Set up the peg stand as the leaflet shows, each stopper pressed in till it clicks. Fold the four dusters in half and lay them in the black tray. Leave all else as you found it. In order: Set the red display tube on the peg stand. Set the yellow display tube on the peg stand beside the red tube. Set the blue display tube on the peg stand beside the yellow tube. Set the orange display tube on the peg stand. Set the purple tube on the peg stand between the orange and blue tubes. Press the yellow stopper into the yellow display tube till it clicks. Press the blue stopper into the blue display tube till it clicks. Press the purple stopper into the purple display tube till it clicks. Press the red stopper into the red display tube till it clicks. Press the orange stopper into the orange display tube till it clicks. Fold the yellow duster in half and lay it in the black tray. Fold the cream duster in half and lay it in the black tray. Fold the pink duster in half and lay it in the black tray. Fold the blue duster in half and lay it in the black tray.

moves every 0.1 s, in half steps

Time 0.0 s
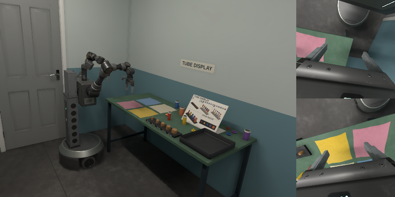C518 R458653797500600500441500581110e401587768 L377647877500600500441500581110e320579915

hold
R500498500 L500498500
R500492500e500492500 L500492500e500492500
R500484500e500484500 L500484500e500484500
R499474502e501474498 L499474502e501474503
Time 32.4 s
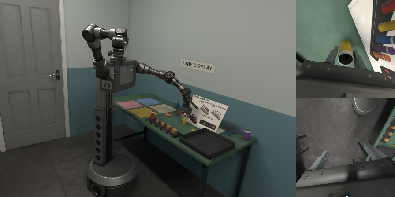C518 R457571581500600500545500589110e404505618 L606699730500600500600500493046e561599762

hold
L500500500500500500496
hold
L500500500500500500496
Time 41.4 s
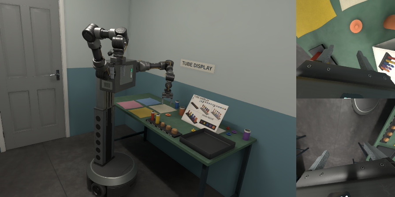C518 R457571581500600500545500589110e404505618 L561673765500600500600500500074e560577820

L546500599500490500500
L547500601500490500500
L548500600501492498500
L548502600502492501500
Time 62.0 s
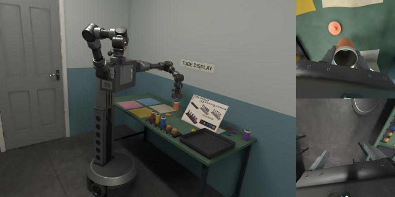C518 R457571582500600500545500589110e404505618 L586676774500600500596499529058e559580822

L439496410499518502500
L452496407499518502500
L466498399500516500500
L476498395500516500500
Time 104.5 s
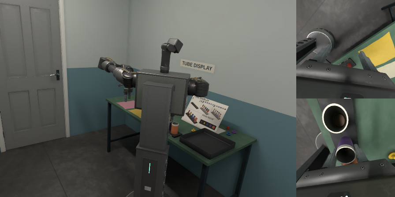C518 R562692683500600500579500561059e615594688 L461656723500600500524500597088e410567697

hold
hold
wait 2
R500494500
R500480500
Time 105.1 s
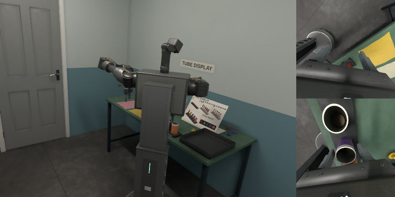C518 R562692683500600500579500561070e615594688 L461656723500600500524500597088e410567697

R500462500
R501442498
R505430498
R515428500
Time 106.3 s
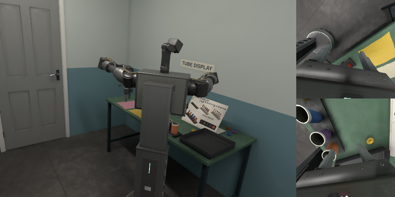C518 R589675686500600500588500548070e643579678 L461656723500600500524500597088e410567697

R594522513500518500500
R592526512500518500500
R595530511500520500500
R593532510500520500500
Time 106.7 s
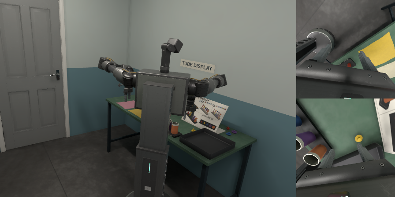C518 R608679688500600500593500537070e658582669 L461656723500600500524500597088e410567696

R584536511500518500500
R563544509500512500500
R541552506501508498500
R520554504
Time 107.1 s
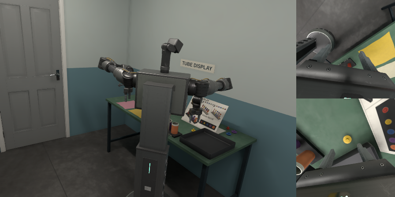C518 R621688690499600500596501528070e665587662 L461656723500600500524500597088e410567697

R506550500
R500540500500500500500e491520507
R500528500e491514507
R498514499
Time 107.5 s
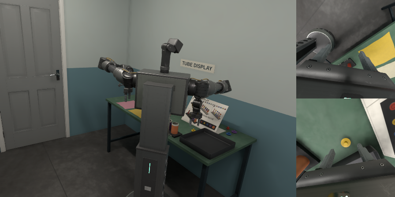C518 R622696690500600500596500527070e664592663 L461656723500600500524500597088e410567697

hold
hold
hold
R500504500500500500496
R502508501
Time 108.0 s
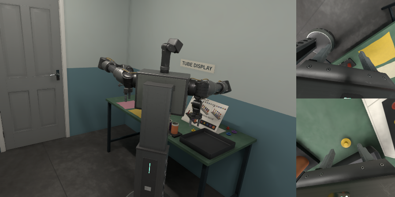C518 R622697690500600500596500527069e664593663 L461656723500600500524500597088e410567697

R502514501500500500496
R502518501500500500496
R500524500
R501526498500500500496
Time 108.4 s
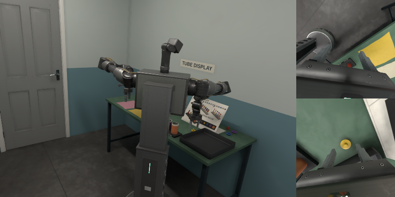C518 R622700690500600500596500527062e663595663 L461656723500600500524500597088e410567697

R500526500
R500524500500500500496
R500520500
R500516500502500501496
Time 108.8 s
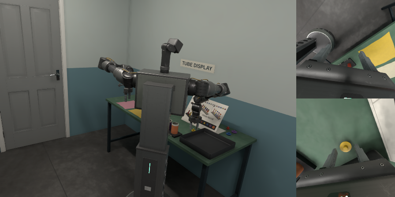C518 R622705690500600499596500527054e663599663 L461656723500600500524500597088e410567697

R500512500
R501508498500500500496
R500504500
R500502500500500500496
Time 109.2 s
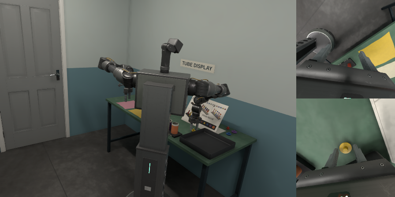C518 R622707690500600500596500527046e662600663 L461656723500600500524500597088e410567697

hold
R500500500500500500496
hold
R500500500500500500496
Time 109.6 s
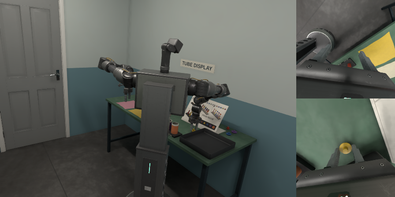C518 R622707690500600500596500527038e662600663 L461656723500600500524500597088e410567697

R498500499500500500492
R498500499500500500492
R500498500500500500492
R500498500500500500492
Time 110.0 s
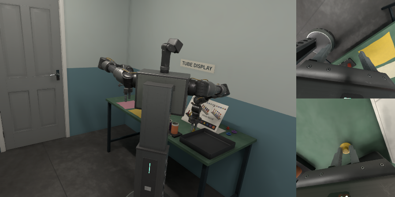C518 R622707690500600500596500527022e662600663 L461656723500600500524500597088e410567697

R500500500500500500492
R500500500500500500492
hold
R501500498500500500494
R501500498500500500494
hold
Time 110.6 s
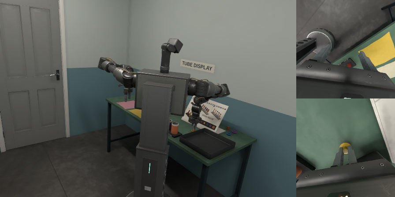C518 R622707690500600500596500527014e662600663 L461656723500600500524500597088e410567697

R500500500
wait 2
R500486500
R500468500
R500444500
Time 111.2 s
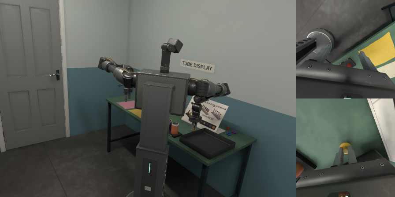C518 R622703690500600500596500527014e663598663 L461656723500600500524500597088e410567697

R498428499
R492418503
R481420509e495440511
R460430518500496500500
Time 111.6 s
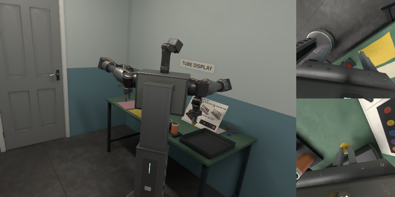C518 R620688691500600500596500527014e664588663 L461656723500600500524500597088e410567697

R443446524500492500500
R424458532498488499500
R416466537498488499500
R409470538500490500500
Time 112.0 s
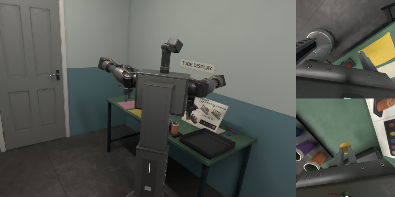C518 R605680697500600500594500534014e654582671 L461656723500600500524500597088e410567696

R409472536500490500500
R411470537500490500500
R411472537500490500500
R408474536502490501500
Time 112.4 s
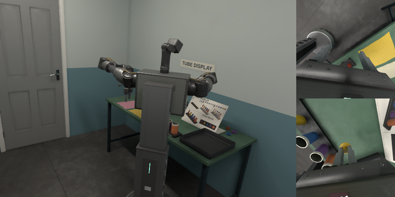C518 R587674704500600500591500540014e639580680 L461656723500600500524500597088e410567697

R407480531502490501500e413484533
R405484526502490501500
R405490521500492500500
R400494517500494500500
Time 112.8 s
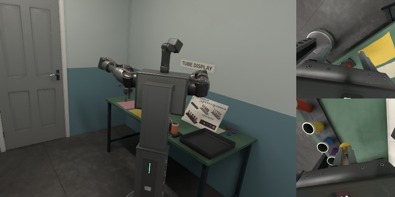C518 R571672709500600500589500546014e622578687 L461656723500600500524500597088e410567697

R400498517500494500500
R401498516502494501500
R401498516502494501500
R406498513500494500500
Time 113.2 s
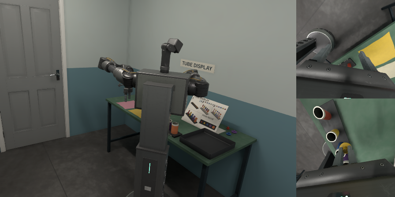C518 R549671713500600500587500549014e603579689 L461656723500600500524500597088e410567697

R415500513
R436508508500498500500
R458520507502498501500
R481528503
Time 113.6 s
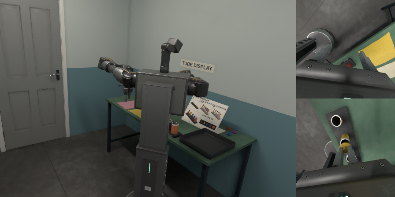C518 R537674715500600500586500551014e588581689 L460656723500600500524500597088e410567697

R495528502
R500516500
hold
hold
